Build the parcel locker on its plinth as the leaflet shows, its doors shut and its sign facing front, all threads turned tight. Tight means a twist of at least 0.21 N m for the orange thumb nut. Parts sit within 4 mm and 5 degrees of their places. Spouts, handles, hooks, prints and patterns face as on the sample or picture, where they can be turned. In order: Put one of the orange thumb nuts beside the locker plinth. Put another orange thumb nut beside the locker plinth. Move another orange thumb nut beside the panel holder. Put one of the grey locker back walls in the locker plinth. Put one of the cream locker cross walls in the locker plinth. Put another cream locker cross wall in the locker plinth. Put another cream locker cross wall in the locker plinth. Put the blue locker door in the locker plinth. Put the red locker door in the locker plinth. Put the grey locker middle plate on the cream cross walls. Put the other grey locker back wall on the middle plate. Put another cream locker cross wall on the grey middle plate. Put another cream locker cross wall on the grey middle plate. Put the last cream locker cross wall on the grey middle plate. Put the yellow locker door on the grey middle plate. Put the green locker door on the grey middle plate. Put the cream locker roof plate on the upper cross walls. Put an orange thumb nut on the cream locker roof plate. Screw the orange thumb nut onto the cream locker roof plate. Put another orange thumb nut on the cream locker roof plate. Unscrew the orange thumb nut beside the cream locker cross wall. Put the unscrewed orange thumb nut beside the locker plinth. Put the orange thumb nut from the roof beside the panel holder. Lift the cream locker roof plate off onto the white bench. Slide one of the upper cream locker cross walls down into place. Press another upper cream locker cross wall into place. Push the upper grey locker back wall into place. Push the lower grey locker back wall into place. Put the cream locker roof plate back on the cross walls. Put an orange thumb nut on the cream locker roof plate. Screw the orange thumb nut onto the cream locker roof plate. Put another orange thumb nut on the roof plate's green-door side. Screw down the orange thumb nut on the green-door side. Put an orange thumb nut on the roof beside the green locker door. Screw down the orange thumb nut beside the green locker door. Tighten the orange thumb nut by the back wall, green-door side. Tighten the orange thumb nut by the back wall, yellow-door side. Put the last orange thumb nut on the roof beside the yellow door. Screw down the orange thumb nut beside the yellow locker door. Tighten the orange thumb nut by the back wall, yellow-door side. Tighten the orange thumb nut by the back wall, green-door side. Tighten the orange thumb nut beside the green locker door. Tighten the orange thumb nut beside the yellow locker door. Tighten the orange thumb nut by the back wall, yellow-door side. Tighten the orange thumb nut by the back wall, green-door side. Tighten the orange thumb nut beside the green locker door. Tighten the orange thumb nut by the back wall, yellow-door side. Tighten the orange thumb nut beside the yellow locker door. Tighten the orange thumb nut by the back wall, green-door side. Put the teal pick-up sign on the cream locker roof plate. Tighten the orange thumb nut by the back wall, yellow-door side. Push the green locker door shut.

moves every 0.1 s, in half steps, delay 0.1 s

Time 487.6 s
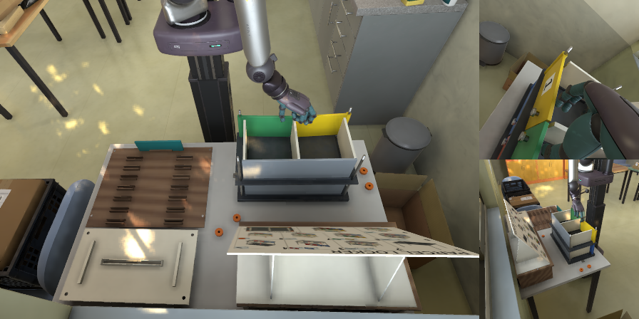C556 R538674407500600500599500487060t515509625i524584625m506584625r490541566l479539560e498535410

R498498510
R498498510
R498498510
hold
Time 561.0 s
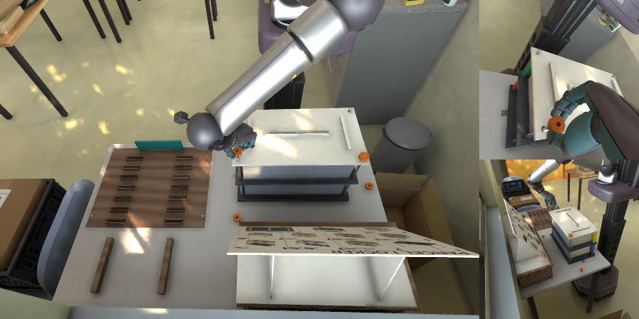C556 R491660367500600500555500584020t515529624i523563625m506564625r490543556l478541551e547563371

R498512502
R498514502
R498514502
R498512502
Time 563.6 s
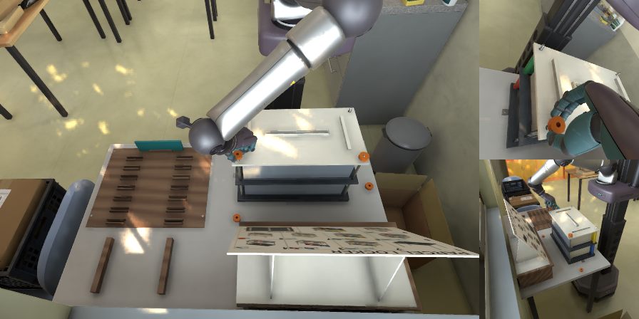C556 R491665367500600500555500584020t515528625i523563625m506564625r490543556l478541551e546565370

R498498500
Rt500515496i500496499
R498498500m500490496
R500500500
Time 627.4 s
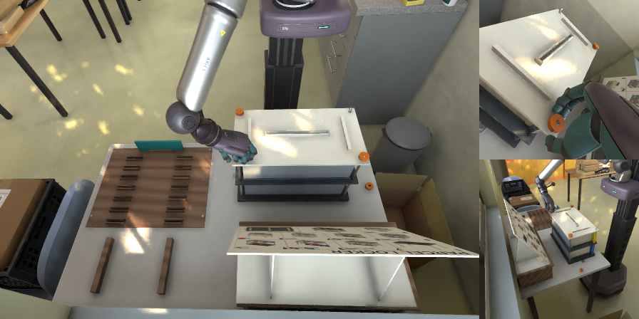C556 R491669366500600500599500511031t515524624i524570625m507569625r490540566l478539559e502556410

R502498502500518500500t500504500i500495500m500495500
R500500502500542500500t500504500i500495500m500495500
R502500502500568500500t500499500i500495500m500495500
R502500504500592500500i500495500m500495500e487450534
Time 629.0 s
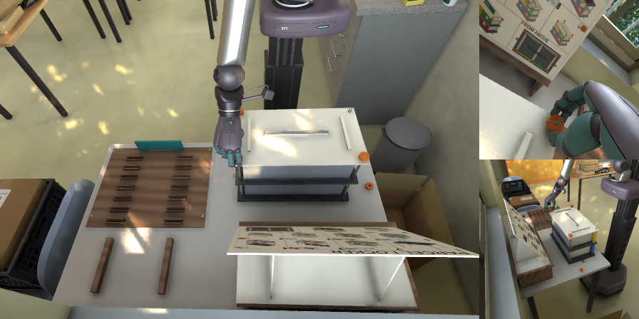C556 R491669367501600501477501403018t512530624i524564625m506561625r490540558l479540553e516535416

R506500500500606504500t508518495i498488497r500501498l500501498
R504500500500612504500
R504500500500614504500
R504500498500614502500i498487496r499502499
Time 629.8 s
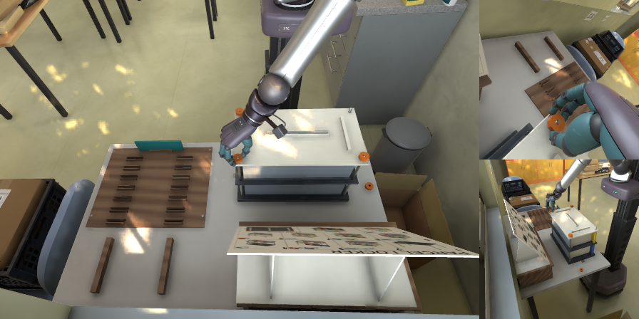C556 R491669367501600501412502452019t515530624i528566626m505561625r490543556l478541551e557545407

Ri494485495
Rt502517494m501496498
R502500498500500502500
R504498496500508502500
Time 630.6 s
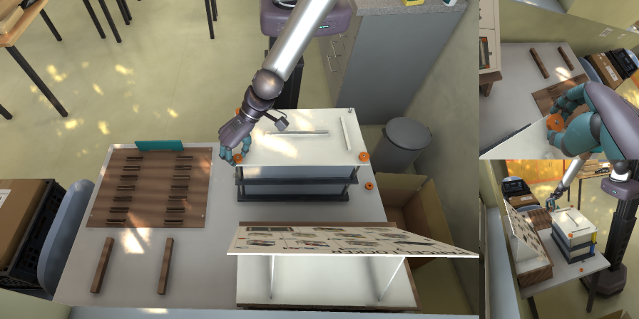C556 R491669367501600500410501457019t513530624i527566626m506563625r490543556l478541551e562547407

R498500502500484500500
Rt510516496i494485495m500492498
hold
hold
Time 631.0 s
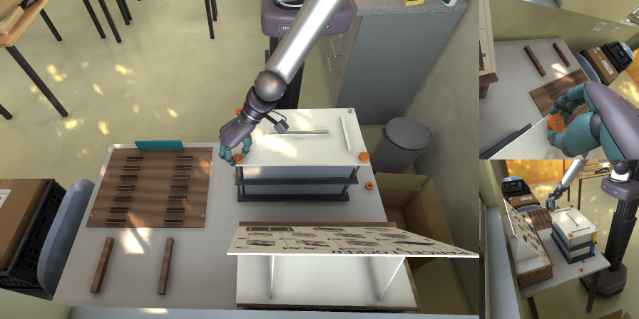C556 R491669367501600500413501451019t515530624i526566626m506562625r490543556l478541551e558545407

R502500502
R502500500500496502500
R504500500500488502500
R504500498500480502500
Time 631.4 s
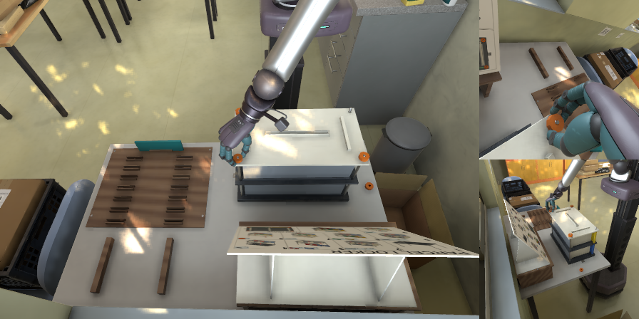C556 R491669367500600500414501448019t516530624i526567626m506562625r490543556l478541551e557544408

R504498498500474502500
R504498496500472500500
R504498496498472500500
R504498496498472500500t502517495i496482494e454484505
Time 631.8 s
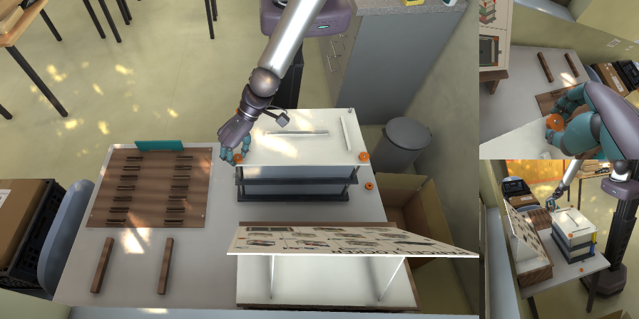C556 R491669367500600501423501437019t518530624i525567626m506561625r490543556l478541551e548541408

R504498496498472500500
R506498496498476500500
R506498496498484500500
Rt501517495m501496498
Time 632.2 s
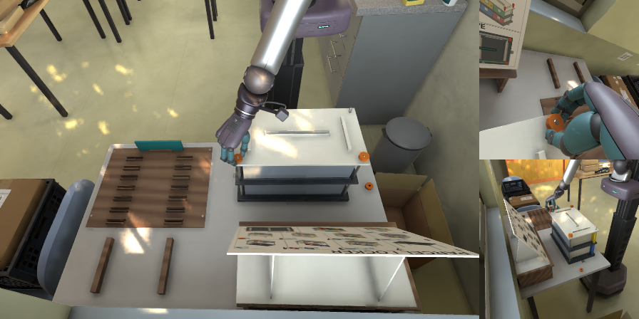C556 R491669367500600500432500427019t518530624i523566626m506561625r490543556l478541551e542539409

hold
hold
R506498496500478500500t501519494i498482494m500494498
R504500496500460500500t501520493m500493497
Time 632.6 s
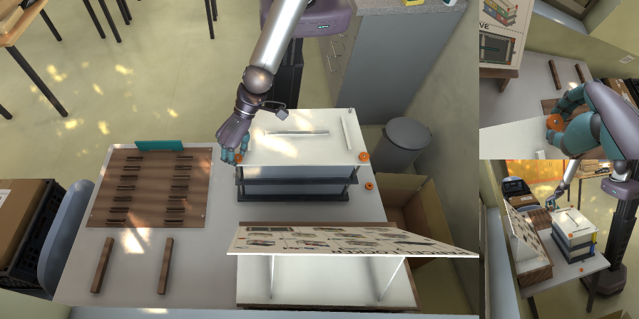C556 R491669367500600501434500425019t516530624i523566626m506562625r490543556l478541551e541538410

R504498496498444500500
R504498498498438500500m500492497
R504498498498438498500t503521493
R506498498498438498500
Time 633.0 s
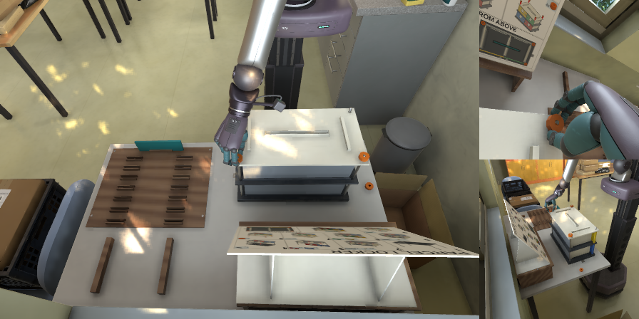C556 R491669367500600501461501408019t515530624i524565626m506561625r490543556l478541551e523535414

R506500498498438498500
R506500498498440500500
R506498500498456500500
hold
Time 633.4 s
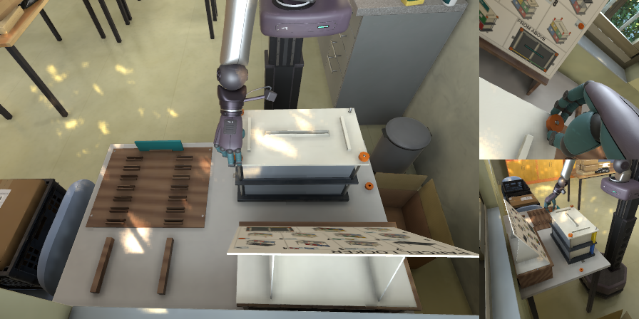C556 R491669367500600501492501400019t515530624i524565626m506561625r490543556l478541551e506535421

hold
hold
hold
R502498502500500500500
hold
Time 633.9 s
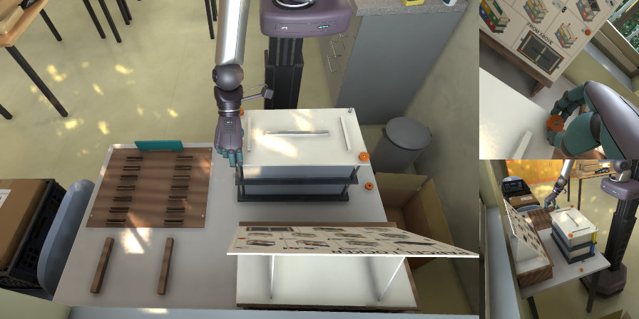C556 R491669367500600501496500400019t515530624i524565626m506561625r490543556l478541551e504535422

hold
hold
R502498502
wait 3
Rt503520494m500494498
Rt501510498i499492498m500497499
Rt500499500i500501500m500501500
Rt500498500i500503500m500502500
Rt500496500i500504500m500504500
Rt500493500i500507500m500509500r500499502l500499501
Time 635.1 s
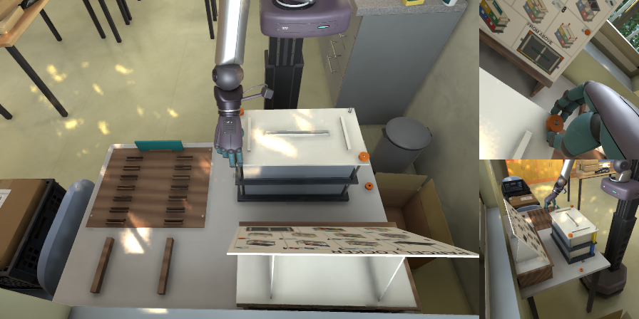C556 R491669367500600501496501400023t514527624i524567626m506563625r490543556l478541551e504535423

Rt501493500m500510500r500499504l500499503
Rt501497500i500503499m500507500r500497505l501497504
Rm500502500r500499506l501499505
hold
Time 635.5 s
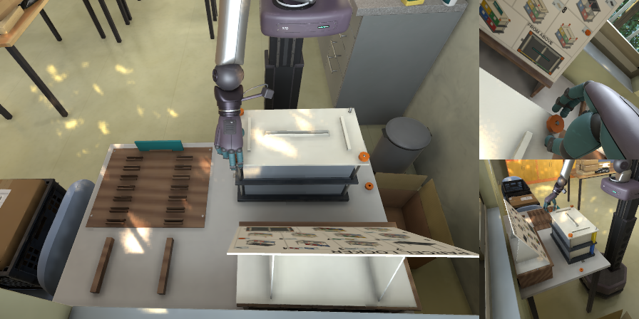C556 R491669367500600501496501400037t515521624i524572626m506573625r490540560l478539554e504535422

Rr500500504l501500503
R504488502500488500500l500500502
R510468500498472498500r500500502l500500502
R518452498498452500500e461478549
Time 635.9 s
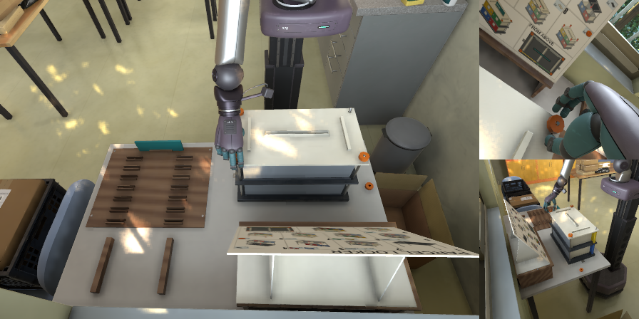C556 R492667366500600501502501400036t515522624i524572625m506572625r490540565l478539558e501534425

R538452499498434500500r500500501e506478518
R562462499500418500500e542484487
R590474500502404500500
R606482502502396500500
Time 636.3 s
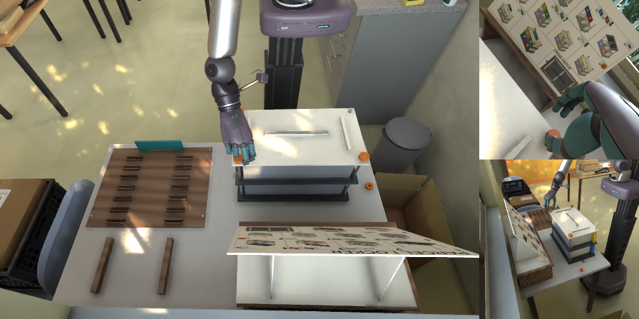C556 R500660365500600499544499410036t515522624i524572625m506572625r490540566l478539559e504531426

R614488504502392500500
R618492504502392500500
R622496502502392500500
R624496500500392500500e553528453
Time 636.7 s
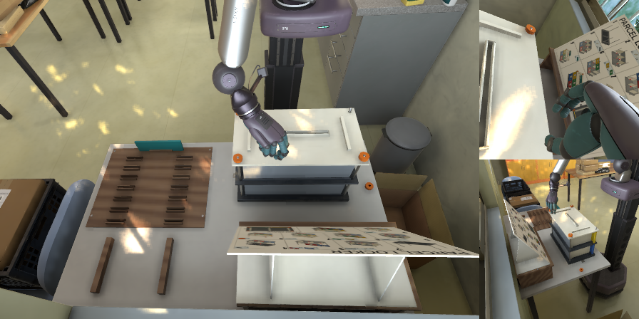C556 R520659365499600500588500453036t515522624i524572625m506572625r490540566l478539559e513533419

R622498498500392498500e555532453
R620498498500392498500e561536453
R620498498500392500500e581538450
R618498498500392500500e613540450
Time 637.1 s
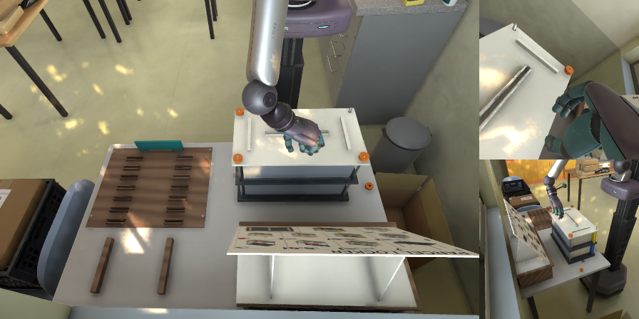C556 R540658365500600500599500514036t515522624i524572625m506572625r490540566l478539559e523538412

R618498498500392500500e647546455
R618498498502392500500e669552465
R616500498500392500500e678560479
R614502500500392500500e678568493
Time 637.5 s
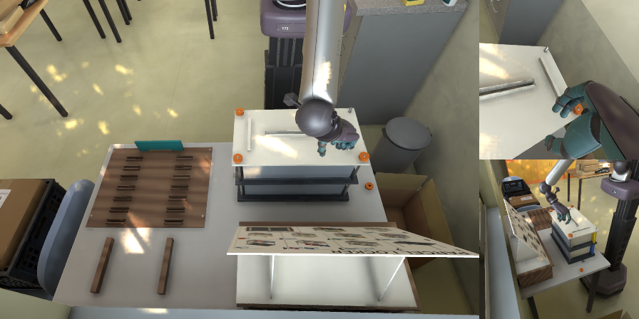C556 R560658364500600500571500570036t515522624i524572625m506572625r490540566l478539559e549546405

R608506500500394500500e664572505
R598512500500398500500e652578517
R578524499500412500500e622576518
R556538501500430500500e592574516
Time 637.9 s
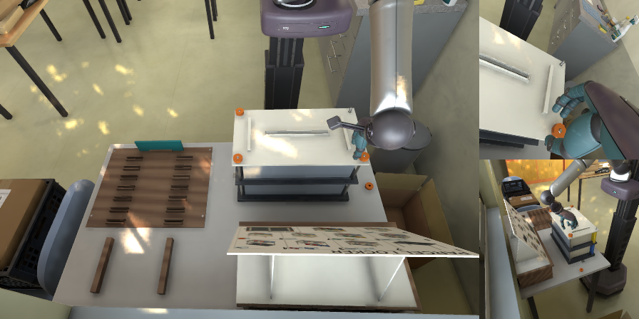C556 R577660363500600500519500598036t515522624i524572625m506572625r490540566l478539559e575558407

R532546503500448500500e566568511
R512548502500464500500e542558505
R502534502500478500500
hold
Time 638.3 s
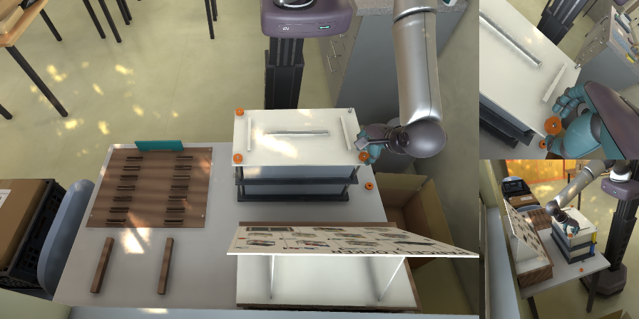C556 R582668363500600501494499600036t515522624i524572625m506572625r490540566l478539559e584568409

hold
hold
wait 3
R496496504
hold
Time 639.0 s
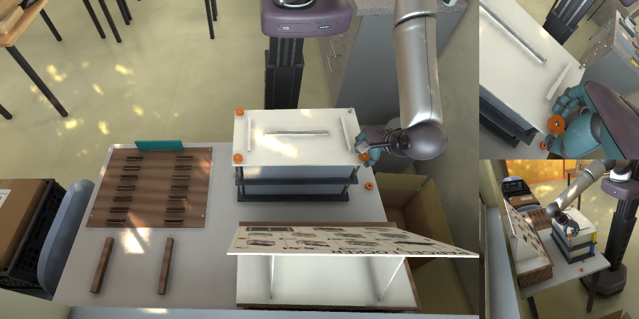C556 R582669363500600500492500600036t515522624i524572625m506572625r490540566l478539559e584568409

hold
hold
R500498504500502500500t500505500i500496500m501495500
R500498504500504500500
R500498504500510500500t500505500i500496500m500495500
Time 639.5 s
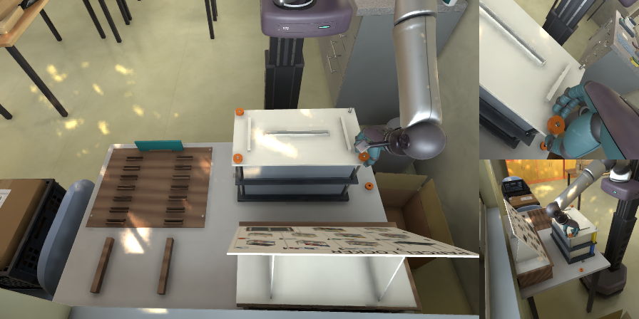C556 R581668364500600500493500600032t515524625i524570625m506570625r490540566l478539559e584568409

R500500504500518500500t499500500i500496500m500495500
R498500504500542500500i500496500m500495500
R498500502500568500500i500496500m500495500
R498498502498594500500i500496500m500495500
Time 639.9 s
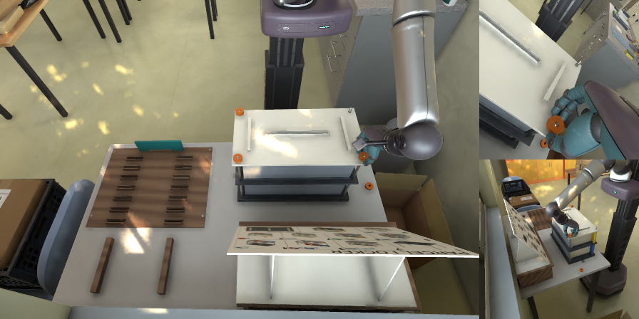C556 R582669364500600500503500600026t515525625i524566625m506564625r490540566l478539559e583567408

R496498502498608500500t501500500i500496500m499500500
R498498502498616500500i500496500m500501500
R496498500500618498500t501506499i499499500m500497499
R498498502500616498500t501513497i499498499m500493498r500500498l501500499
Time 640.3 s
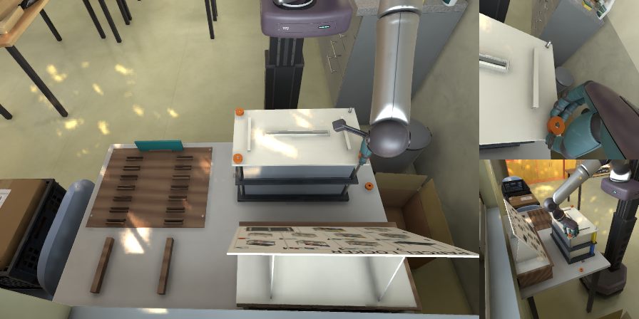C556 R582669364499600500564501577024t515524625i524562625m506564626r490540566l478539559e576560407

R498498502500610498500t501515496i499495498m500492497r500500497l501500497
R498498502500598500500
R498496502500584500500i499494498m499491497r500500497
R498496502500576500500r500500497l501501498
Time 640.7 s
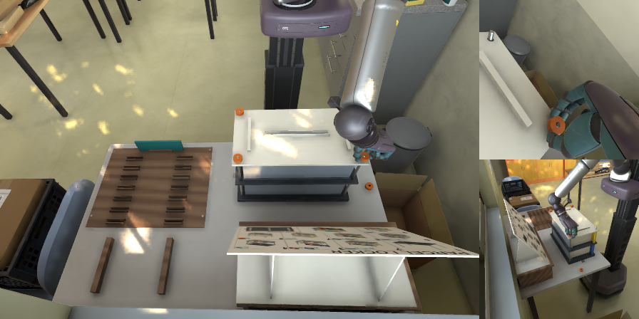C556 R582669364500600500597500524020t514527624i524562625m507563626r490540563l479539557e574551410

R496496502498572500500l501501498
R496498502498572500500t502513497r500500497l500500498
R496498502498570500500l500500498
R496498502500570500500r500501497l500500498
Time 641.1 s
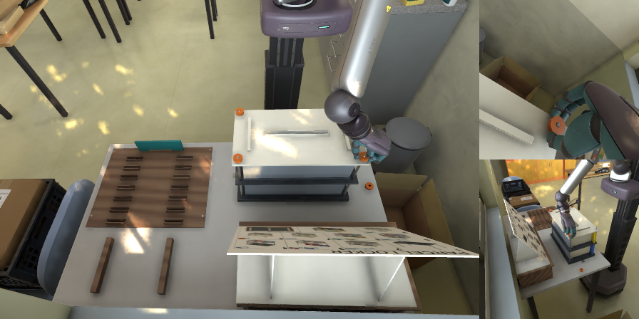C556 R582669364500600500599500487020t514527624i524561625m506563626r490540560l479540554e574547412

R498498502500570500500l500501498
R498498504500572500500t501515496i499494498m500490496r500501498
R496498504500572502500t501513497r500501498l500501499
R496498504500572502500i499495499m500491496l500501499
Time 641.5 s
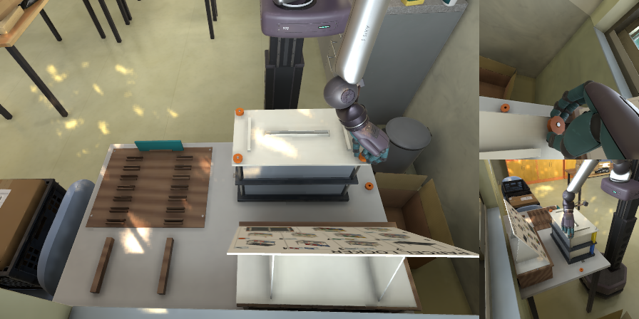C556 R582669363501600500583499444020t515527624i524561625m506563626r490541557l478541552e575541417

R496498504500568500500t501514497m500490496r499501499
R496498504500548500500t502516496i499493498m499489495r499502499
Rt502518495i499492497m499487495
Rt502517495
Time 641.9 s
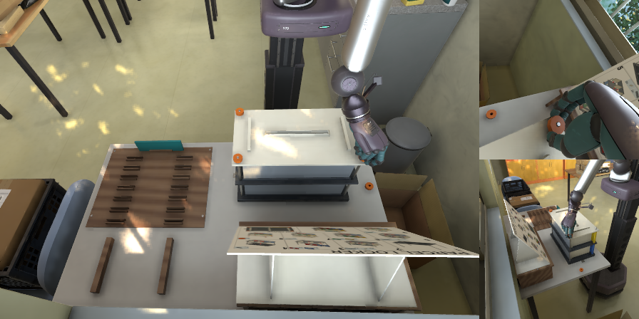C556 R582669363501600500558500418020t514528624i524562625m506563626r490543556l478542551e579539421

hold
hold
R498498502500500500500
hold
hold
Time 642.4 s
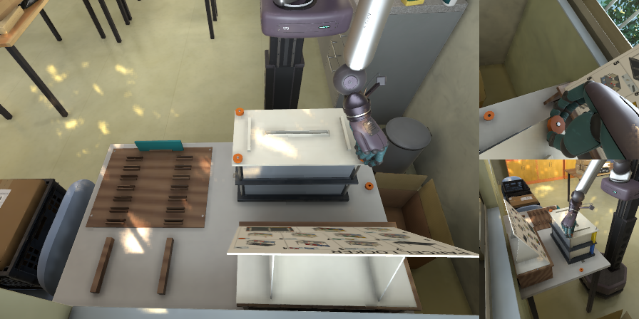C556 R582669363500600500556500417019t515528624i524561625m506563626r490543556l478542551e579538421

hold
Rt501514496i498493498m500489495
Rt500506498i499497499m500495498
Rt500499500i500501500m500501500
Rt500497500i500503500m499503500
Rt500496500i500504500m500505500
